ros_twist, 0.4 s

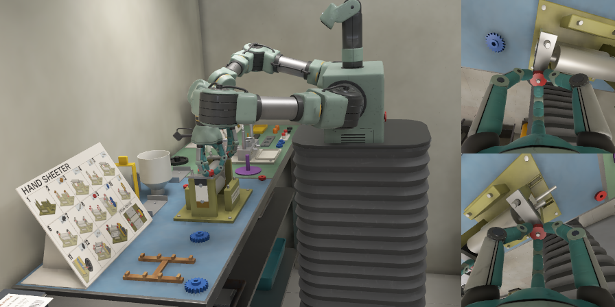R 452 -9 166, 0 0 -100, -89 -45 0, 21, tips 0 -18 146, 16 9 146, -16 9 146. L 452 192 166, 0 0 -100, 67 -75 0, 21, tips 0 18 146, 15 -10 146, -17 -9 146. Base. Camera -42 1666 669, 26 -92 -28, -96 -26 -7

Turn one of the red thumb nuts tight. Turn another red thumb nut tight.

right_twist: {linear: {x: 0.000, y: 0.000, z: 0.000}, angular: {x: 0.00, y: 0.00, z: -0.83}}
right_gripper: {position: 0.006}
right_thumb: {thumb_x: 0.000, thumb_y: 0.000, thumb_z: 0.000}
right_index: {index_x: 0.000, index_y: 0.000, index_z: 0.000}
right_middle: {middle_x: 0.000, middle_y: 0.000, middle_z: 0.000}
left_twist: {linear: {x: 0.001, y: 0.000, z: 0.000}, angular: {x: -0.01, y: 0.02, z: -0.83}}
left_gripper: {position: 0.006}
left_thumb: {thumb_x: 0.000, thumb_y: 0.000, thumb_z: 0.000}
left_index: {index_x: 0.000, index_y: 0.000, index_z: 0.000}
left_middle: {middle_x: 0.002, middle_y: -0.001, middle_z: 0.000}
cmd_vel: {linear: {x: 0.000, y: 0.000}, angular: {z: 0.000}}
